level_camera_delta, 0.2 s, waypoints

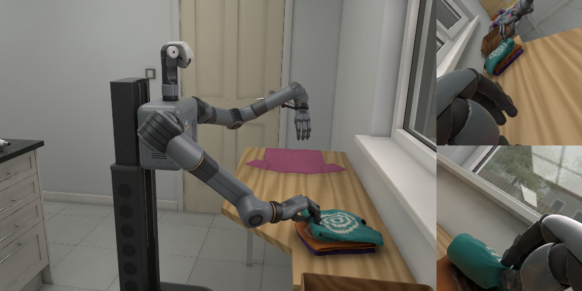R 291 525 1067, 67 71 23, 67 -71 23, 0, tips 17 46 120, 24 58 125, 6 58 125, -13 51 121. L 389 416 1722, -1 98 -18, 5 18 98, 36, tips 16 -21 123, 26 -73 125, 6 -73 124, -15 -73 121. Base. Camera 614, 0 26 97, 100 0 0

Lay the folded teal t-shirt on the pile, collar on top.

R493506499500500499500t505528483i498475488m500487494r500501500 L500500500500500500499t500500500i500500500m500501500r500500500
